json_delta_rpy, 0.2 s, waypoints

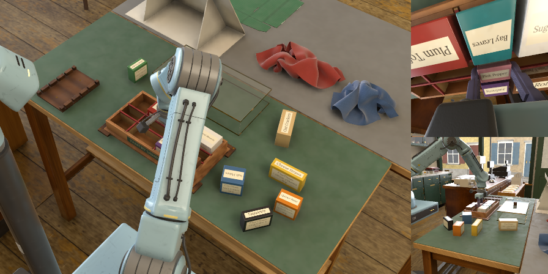R 489 313 61, 0 -1 -100, -2 -100 1, 46. Base. Camera -264 -338 1219, 53 37 -76, 60 -80 3

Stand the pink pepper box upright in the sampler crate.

{"arm": {"position": {"x": 0.0, "y": 0.0, "z": -1.0}, "grip": 0.86}, "base": {"forward": 0.0, "left": -0.2, "turn_left": 0.0}}
